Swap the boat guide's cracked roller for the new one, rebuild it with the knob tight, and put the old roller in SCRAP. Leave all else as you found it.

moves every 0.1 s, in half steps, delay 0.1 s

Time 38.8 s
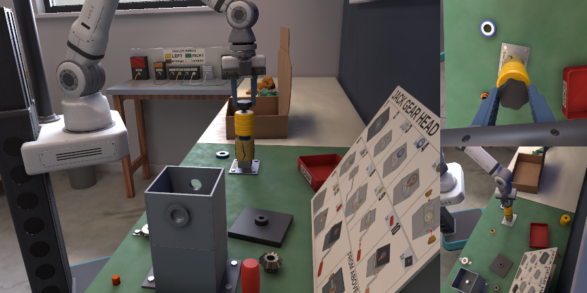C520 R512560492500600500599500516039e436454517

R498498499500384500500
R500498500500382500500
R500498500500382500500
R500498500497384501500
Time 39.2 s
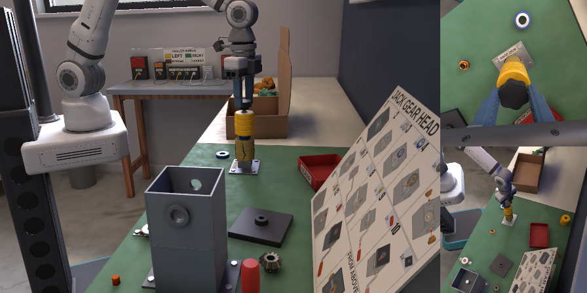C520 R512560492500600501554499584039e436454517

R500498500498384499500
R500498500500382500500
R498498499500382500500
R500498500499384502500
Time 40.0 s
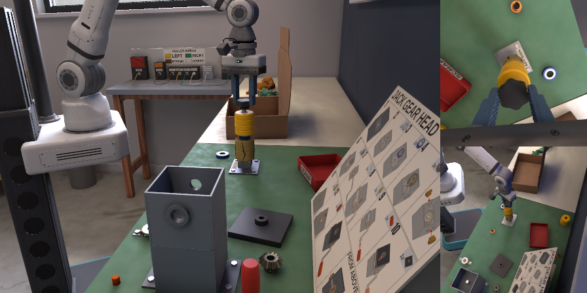C520 R512559492500600500411500546039e436454518

R500498500500384500500
R500498500500384500500
R498498499500382500500
R500498500500382500500
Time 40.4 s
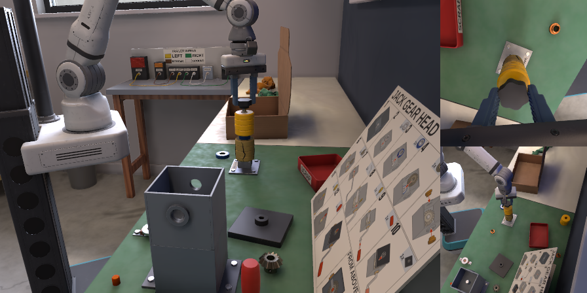C520 R512559492500600500406500465039e436454518

R500498500500388500500
R500498500500418500500
R500498500500454500500
R500500500500480500500
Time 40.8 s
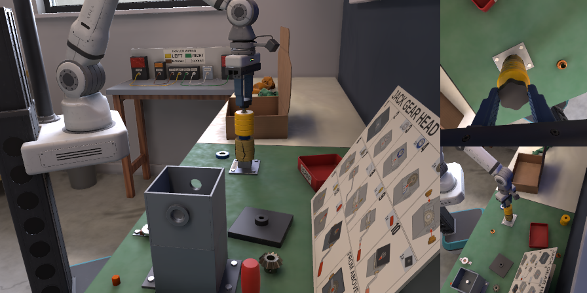C520 R512559492500600500449500414039e435454518

hold
hold
hold
R500488500
R499476502
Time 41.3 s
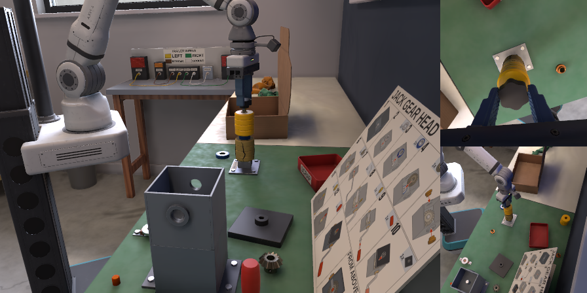C520 R512559492500600500454500411039e435454518

R500474515
R499484532500496500500
R504514558500494500500
R506546578500492500500
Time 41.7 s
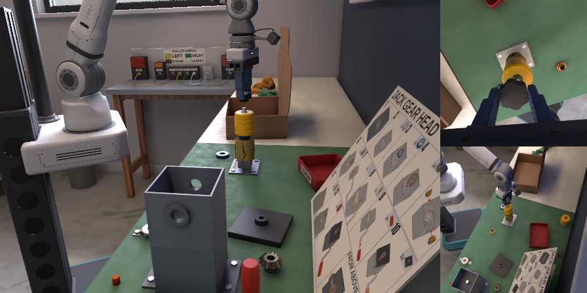C520 R512555495500600500454500411039e433452519

R506572583500490500500
R505582576500490500500
R502592562503490499500
R504600554503490499500
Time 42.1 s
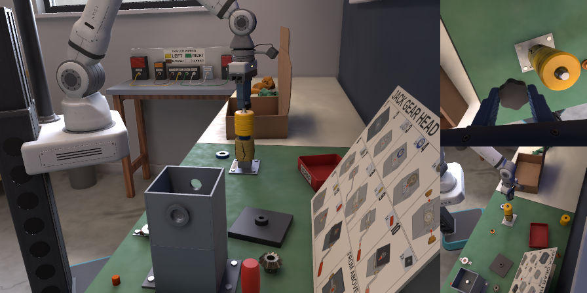C520 R513567511500600499460499408039e439454524

R503604549500490500500
R504604547500490500500
R502596542501490498500
R501586535501492498500
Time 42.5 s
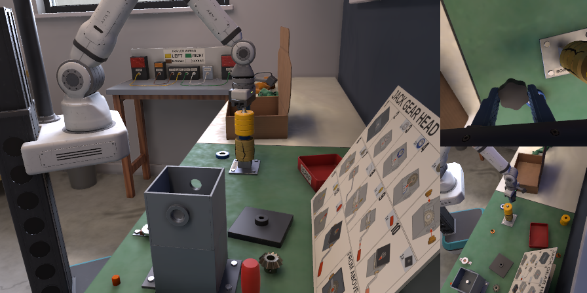C520 R514589522499600500467500406039e450462528

R501564524
R502544512500498500500
R501524503
R500514500
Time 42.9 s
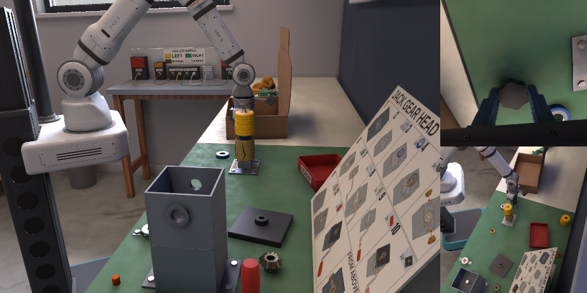C520 R514603527500600500471500404039e459469530

hold
hold
R498502499500500500518
R498498499
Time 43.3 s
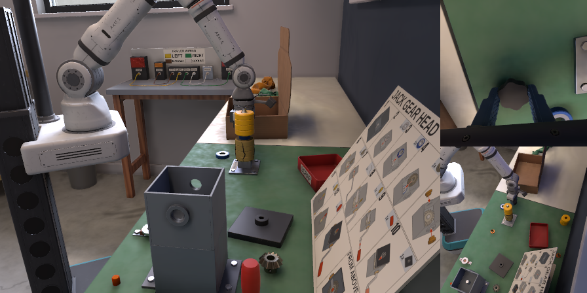C520 R514604527500600500471500404039e459470530

hold
hold
R500498500
hold
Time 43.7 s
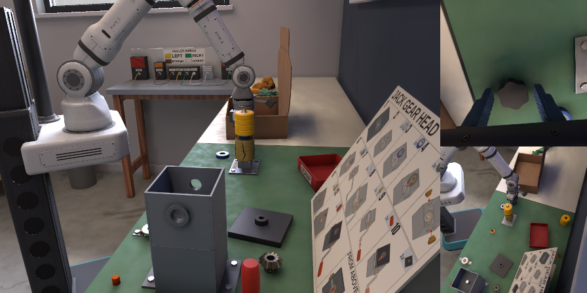C520 R514604527500600500471500404057e459470530

hold
hold
R497474497499500497517
R494450493498502495500
R485442485493508486500
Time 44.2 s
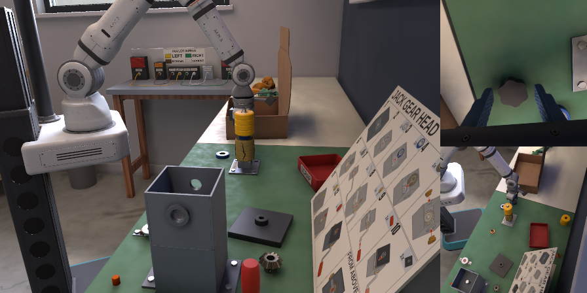C520 R514601527501600499471500404057e458468530

R479452474485512479500
R473458467481516473500
R472460464482516471500
R475464466484516471500
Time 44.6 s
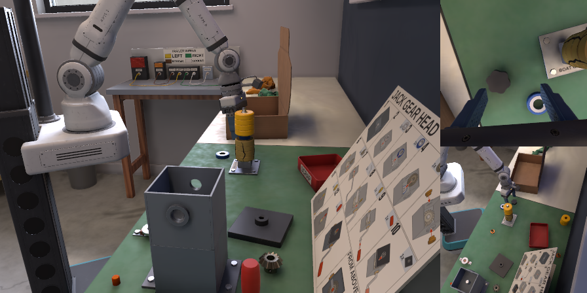C520 R509591521516598489462496408074e446459530

R481468468485514474500
R484470471486514477500
R487468469486514477500
R492466466485514474500
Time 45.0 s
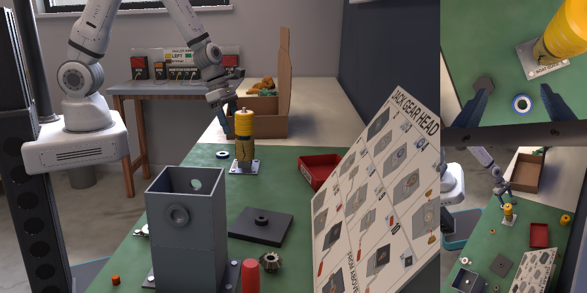C520 R505584515532592476452494413074e436453531

R499462461484514471500
R504458458482516471500
R510454454481518468500
R515452454481518468500
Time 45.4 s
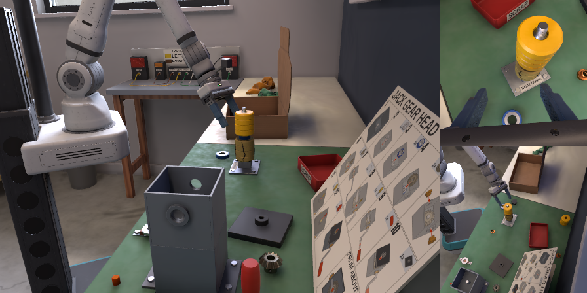C520 R505576507546581462442495419074e430450531

R518454451483516469500
R521460450484516471500
R526484453488512478500
R534508456491506485500
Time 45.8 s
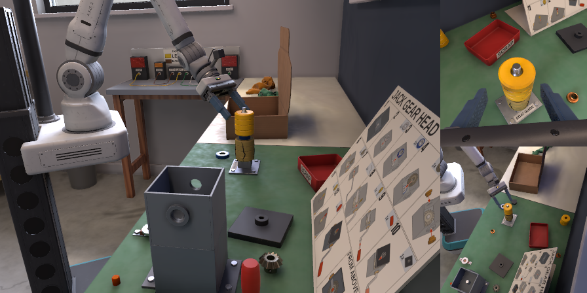C520 R509567497556564447432499427074e428449531

R530524465
R523524477499502497500
R511514489
hold
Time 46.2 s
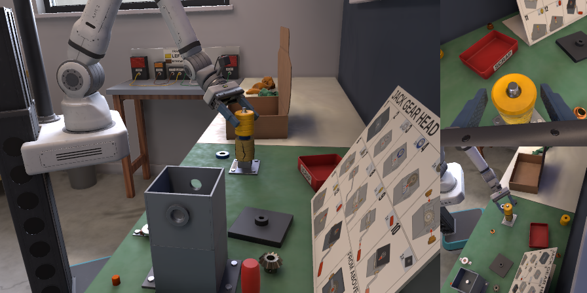C520 R514572490557560445430500428074e437453528

hold
R500500500500500500460
R500500500500500500460
R501500498500500500460
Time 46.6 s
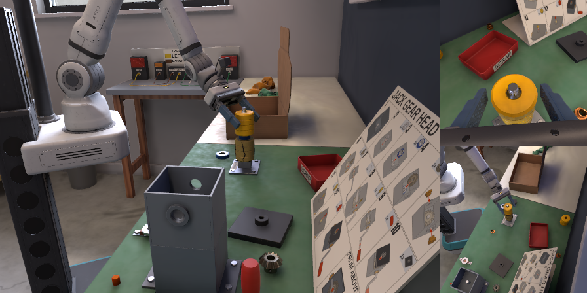C520 R515572490557560445430500428069e438454527

R500500500500500500460
R500500500500500500460
R500500500500500500490
R500500500500500500490
R500500500500500500490
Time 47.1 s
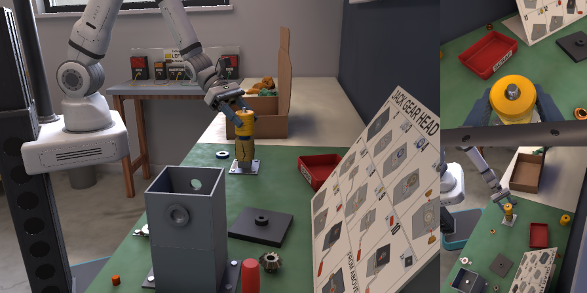C520 R515572490557560445430500428054e438454527

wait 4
R500490500
R500476500
R500450500
R499430502
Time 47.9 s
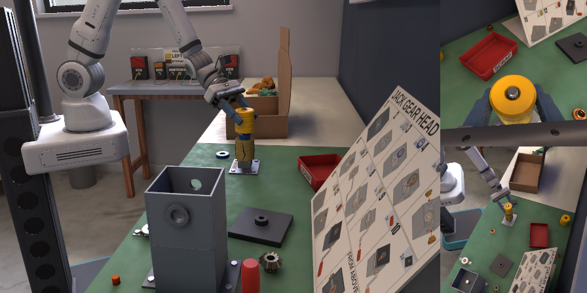C520 R515569490557560445430500428054e436453527

R497418501
R499416502
R506424507498498499500
R515442517
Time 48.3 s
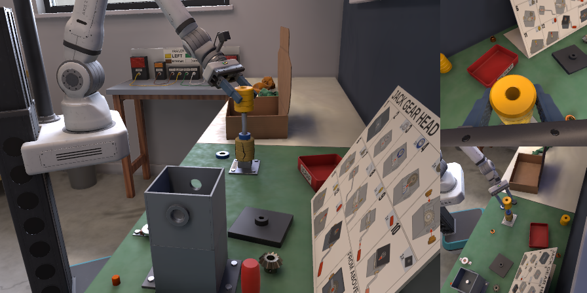C520 R515553490558560445431500428054e423447529

R534490534500494500500
R548536546500492500500
R549574549500490500500
R542590544500488500500
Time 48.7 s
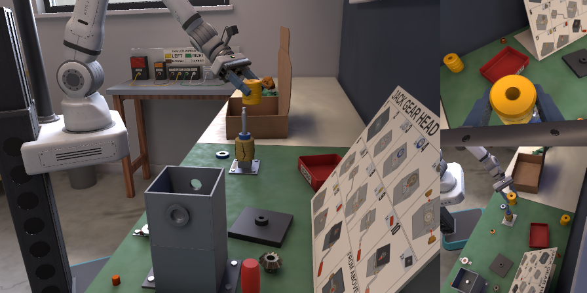C520 R522554497560560447434500425054e424447531

R536596539500488500500
R536600539500488500500
R538600540500490500500
R536596539500490500500
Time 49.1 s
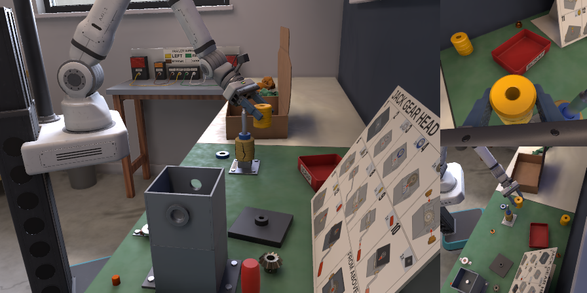C520 R530574506564560452440500420054e443457533

R532590537500490500500
R528582531501490498500
R519566523
R510548513500496500500
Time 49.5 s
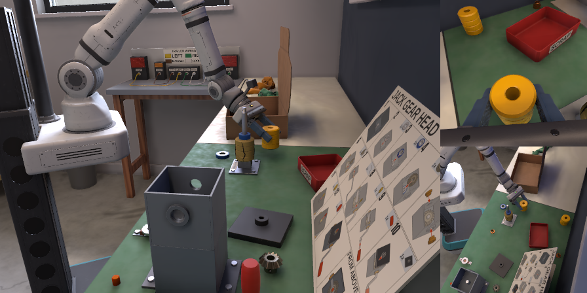C520 R537593513567560456445500416054e459470536

R502528505
R500514500
R500504500
R498502499
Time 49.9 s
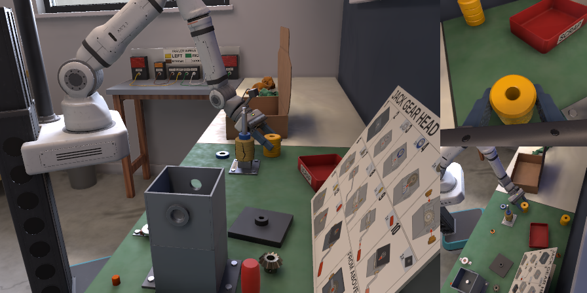C520 R538598514567560457446500416054e465476537

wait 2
R498500499500500500515
R498498499
hold
R500498500
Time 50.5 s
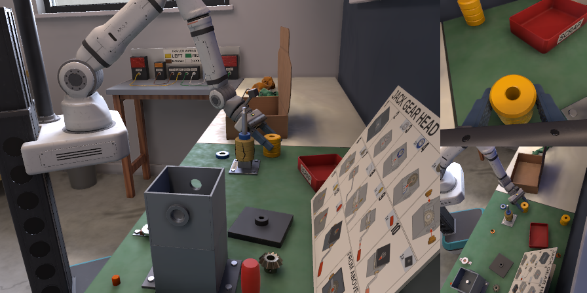C520 R537598514567560457446500416059e465475537

hold
hold
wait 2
R500480500
R498458499500500500484
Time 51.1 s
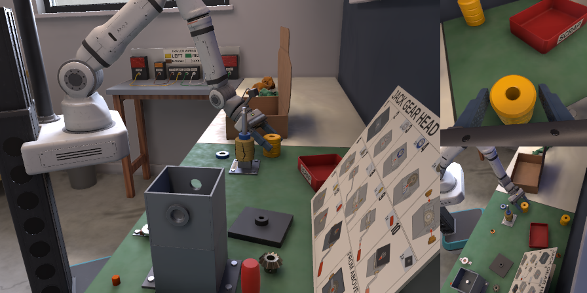C520 R538598514567560457446500416069e465475537

R485438500500502500500
R470432500500504500500
R444438494500510500500
R423448483500514500500
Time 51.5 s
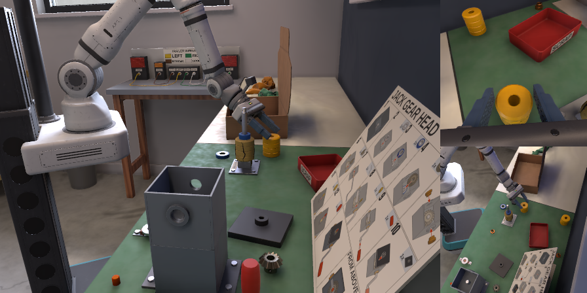C520 R535587514567560456445500416053e456467537

R416460463500516500500
R420468443500516500500
R428474429500516500500
R439480429500516500500
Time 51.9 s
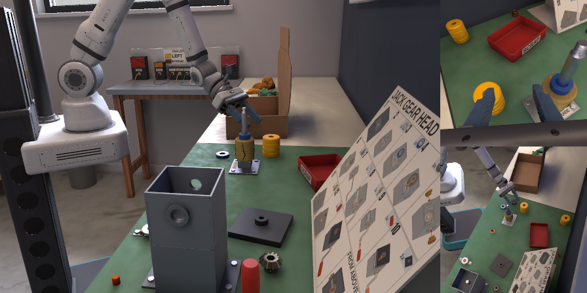C520 R519578507562560450437500422053e444457535

R470500437
R500520448499506502500
R517528464
R516524478
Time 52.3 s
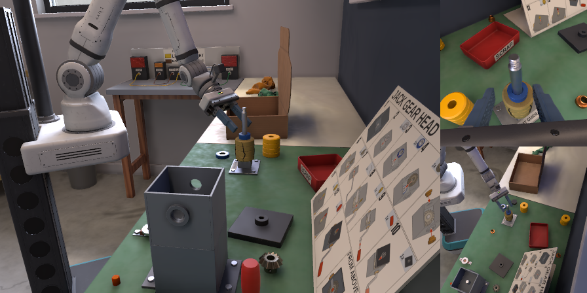C520 R511578494558560445431500427053e442456529

R508512490
hold
hold
R500498500500500500460
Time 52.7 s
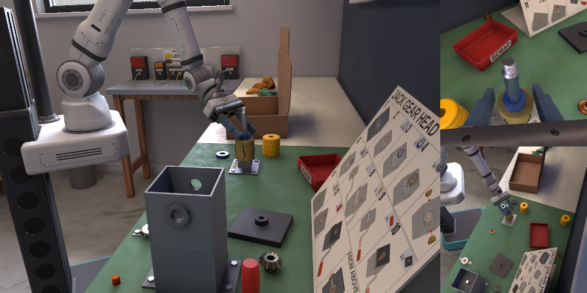C520 R514581491557560445431500428053e446459527

R500500500500500500460
R500500500500500500460
R500500500500500500460
R500500500500500500460
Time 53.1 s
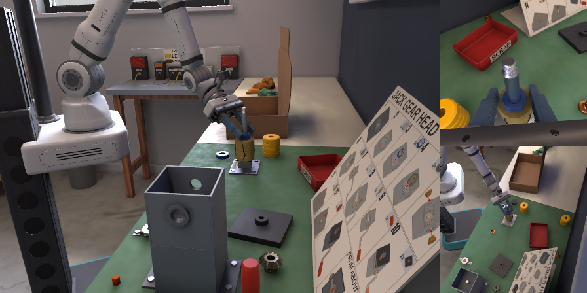C520 R514581491557560445431500428037e446459527

R500500500500500500467
hold
hold
R500488500
R500474500
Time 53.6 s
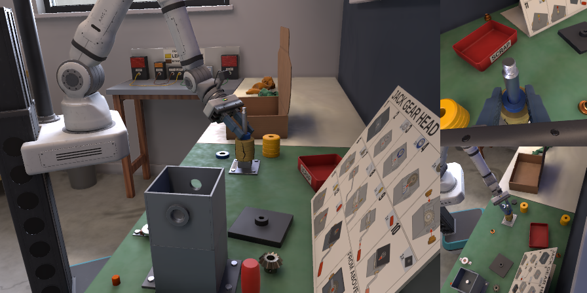C520 R514581491557560445431500428031e446459527

R500448500
R500430500
R500416500
R498414499
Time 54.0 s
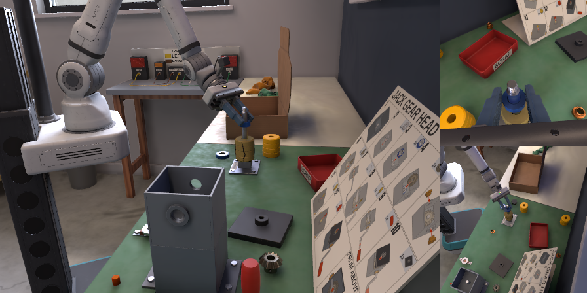C520 R514569491557560445431500428031e437453528

R494424493500502500500
R487442486500506500500
R468482467500510500500
R452520449500514500500
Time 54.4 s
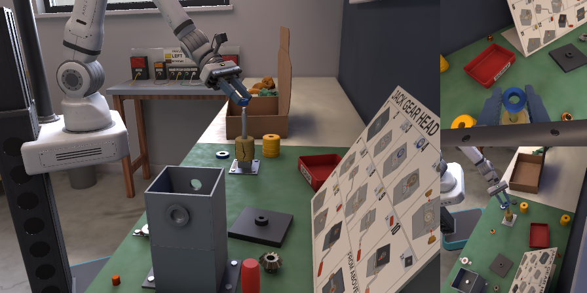C520 R512555489556560443429500429031e423447529

R441550434500518500500
R436566430500520500500
R434572431500522500500
R434574431498522499500
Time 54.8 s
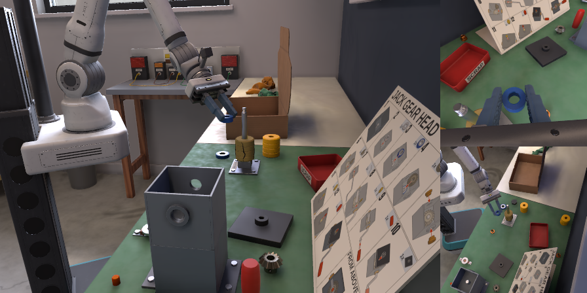C520 R499566475549560437421500439031e426448524

R435576434498522499500
R438578435500522500500
R439580438500522500500
R441582438500520500500
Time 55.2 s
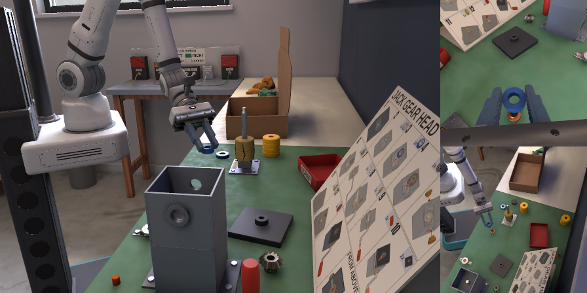C520 R486582462538560430412500452031e438456514

R444582442500520500500
R448576448500518500500
R463562465500512500500
R478546480499508502500
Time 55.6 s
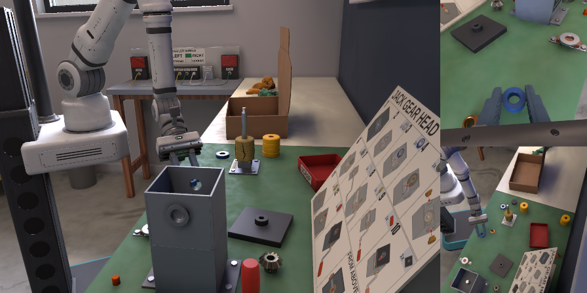C520 R475598450529560426407500464031e450468500

R490530492
R497518497
hold
R500504500
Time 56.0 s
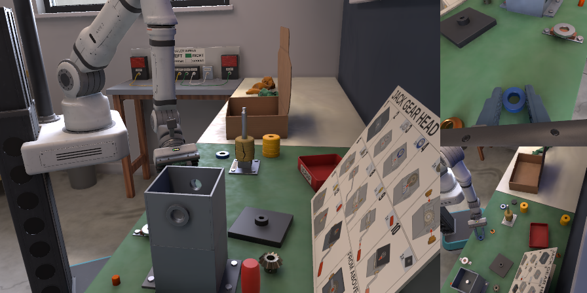C520 R473604448527560424406500466031e454475495

hold
hold
R500502500502500501515
R500498500
hold
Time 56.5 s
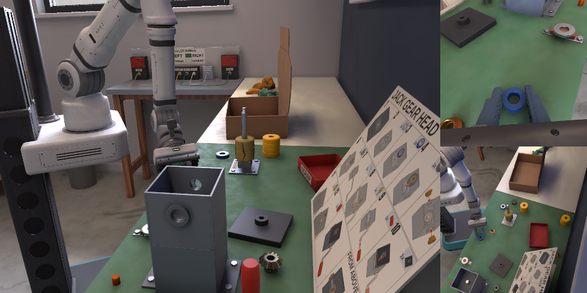C520 R473604449527560425406500466036e454475495

hold
hold
hold
hold
R503474508500498500528
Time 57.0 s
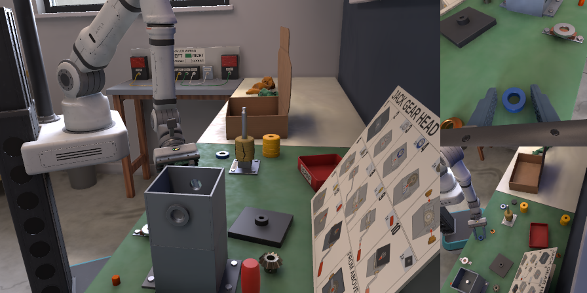C520 R473603448527560425406500466046e454475495

R509450519498496499500
R525448549499490497500
R540462580499482497500
R551472600498478499500
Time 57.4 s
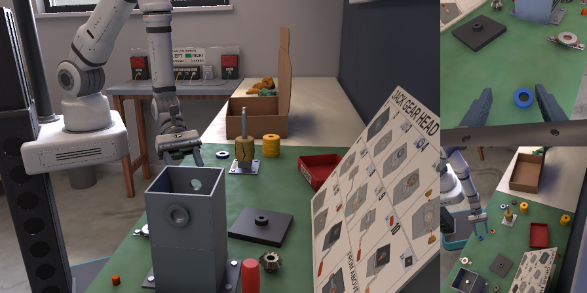C520 R477595455531560426408500462064e450468501

R552474604498476499500
R554476605498476499500
R554476605498476499500
R553476607498476499500
